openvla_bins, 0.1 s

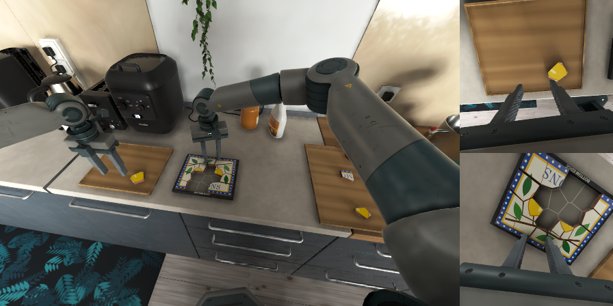R -74 20 747, 0 69 72, -97 16 -16, 42. L -420 66 647, 0 69 72, 100 6 -5, 63. Base. Head -6 46. Camera 586, 0 -69 -72

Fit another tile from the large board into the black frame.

128 127 128 128 128 128 112 128 128 128 128 128 128 126 128 128 128 128 128
